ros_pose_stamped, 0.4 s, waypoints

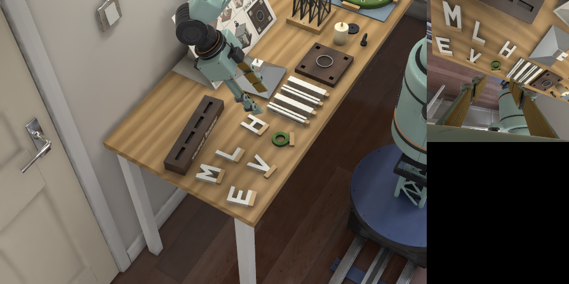R 452 428 982, -42 -26 -87, 36 -93 10, 71. Base. Camera -194 1442 2334, 39 -47 -79, -83 -56 -7
pose: {position: {x: 0.4515, y: 0.4280, z: 0.9817}, orientation: {x: 0.952, y: 0.164, z: -0.239, w: 0.095}}
gripper: {position: 0.0710}
base: {forward: 0.0000, left: 0.0000, turn_left: 0.000}

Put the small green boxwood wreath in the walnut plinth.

pose: {position: {x: 0.3891, y: 0.3998, z: 0.8396}, orientation: {x: 0.889, y: 0.238, z: -0.379, w: 0.101}}
base: {forward: 0.0001, left: 0.0002, turn_left: 0.000}
